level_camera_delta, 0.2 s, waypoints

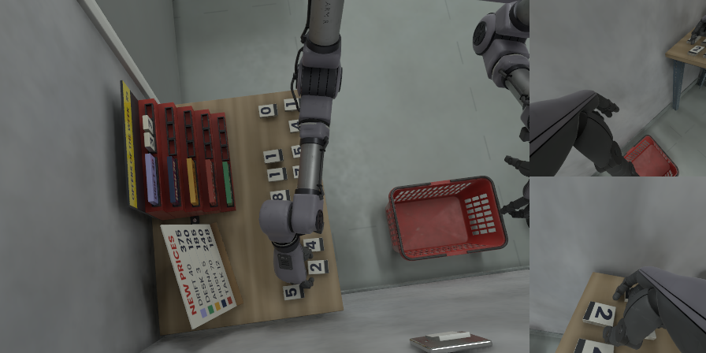R 107 1075 5, 40 92 -1, -10 4 -99, 28, tips 15 17 124, 23 76 125, 5 44 74, -11 40 66, -27 38 59. L 549 915 186, -6 98 18, 3 -18 98, 96, tips 15 12 123, 26 -105 124, 5 -106 125, -16 -106 122, -40 -102 103. Base. Camera 1101, 0 98 22, 100 0 0

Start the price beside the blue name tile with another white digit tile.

R501513501500500500493t500505500i500495500m500500500r500500499l500500500 L500500500 B500500500
